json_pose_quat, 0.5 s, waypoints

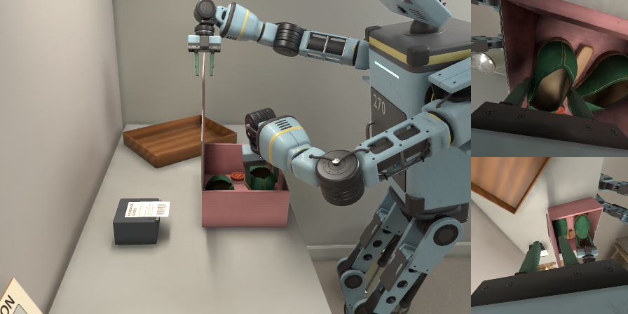R 618 -321 342, 0 40 -92, -100 1 1, 36. L 439 0 100, -10 -23 -97, 100 1 -10, 71. Base. Camera 606 1121 713, -7 -90 -43, -100 6 4
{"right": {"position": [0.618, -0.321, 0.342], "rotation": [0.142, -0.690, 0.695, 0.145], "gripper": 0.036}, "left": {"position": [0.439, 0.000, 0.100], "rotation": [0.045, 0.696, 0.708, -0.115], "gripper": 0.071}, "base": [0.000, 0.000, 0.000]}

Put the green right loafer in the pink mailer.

{"left": {"position": [0.437, 0.001, 0.057], "rotation": [0.047, 0.696, 0.708, -0.115], "gripper": 0.058}}
